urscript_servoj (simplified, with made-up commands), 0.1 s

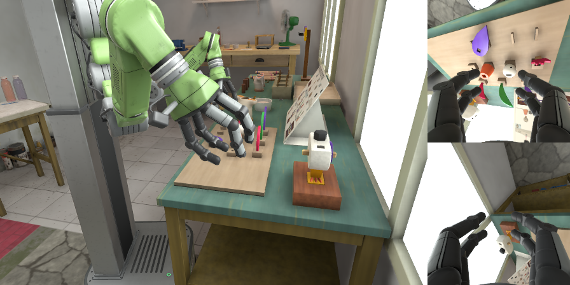R joints 62 2 56 81 101 -157 -121, 409 -551 274, 57 -2 -82, -69 53 -49, 44, tips 19 -30 147, 18 30 146, -18 30 146, -18 -30 147. L joints -1 -25 46 111 90 -155 -37, 411 101 154, 23 -37 -90, 49 84 -22, 66, tips 18 41 147, 18 -41 146, -18 -41 146, -18 41 146. Torso joints 693. Base. Camera 399 -1003 490, -4 91 -41, 100 2 -4
right: servoj([1.0809, 0.0382, 0.9780, 1.4194, 1.7671, -2.7422, -2.1049])
right: rq_move(167)
right: set_thumb([0.019, -0.030, 0.147])
right: set_index([0.018, 0.030, 0.146])
right: set_middle([-0.018, 0.030, 0.146])
right: set_ring([-0.018, -0.030, 0.147])
left: servoj([-0.0093, -0.4415, 0.8058, 1.9403, 1.5789, -2.7122, -0.6416])
left: rq_move(122)
left: set_thumb([0.018, 0.041, 0.147])
left: set_index([0.018, -0.041, 0.146])
left: set_middle([-0.018, -0.041, 0.146])
left: set_ring([-0.018, 0.041, 0.146])
set_torso([0.693])
set_base([0.000, 0.000, 0.0000])

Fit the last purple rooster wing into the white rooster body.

right: servoj([1.0800, 0.0404, 0.9687, 1.4245, 1.7611, -2.7363, -2.1107])
right: rq_move(165)
right: set_index([0.018, 0.030, 0.147])
right: set_middle([-0.018, 0.030, 0.147])
left: servoj([-0.0646, -0.4663, 0.7907, 1.9417, 1.5121, -2.6528, -0.8333])
left: rq_move(121)
left: set_thumb([0.018, 0.042, 0.147])
left: set_index([0.018, -0.040, 0.147])
left: set_middle([-0.018, -0.040, 0.147])
left: set_ring([-0.018, 0.041, 0.147])
set_torso([0.694])
set_base([0.000, 0.000, -0.0002])
